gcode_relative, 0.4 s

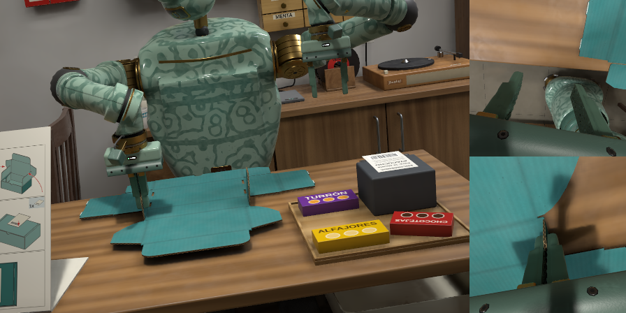R 644 -154 884, -7 0 -100, 2 -100 0, 2. L 425 289 1021, 13 -1 -99, -9 -100 0, 60. Base. Camera 1850 63 1300, -96 -1 -28, 3 99 -13

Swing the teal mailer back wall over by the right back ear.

T1 G91 G1 X1.2 Y0.2 Z-5.3 A0.0 B2.8 C0.0 S24.3
